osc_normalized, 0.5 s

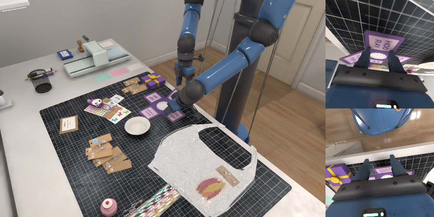R 262 -75 54, 0 0 -100, 9 100 0, 57. L 398 -14 19, -4 -58 -81, 100 -8 0, 50. Base. Camera 932 541 691, -50 -57 -65, -75 66 -1

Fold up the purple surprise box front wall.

[0.127, -0.013, 0.032, -0.008, -0.112, 0.000, 0.36, 0.000, 0.000, 0.000, 0.008, -0.003, -0.009, -0.06, 0.000, 0.000, 0.000]
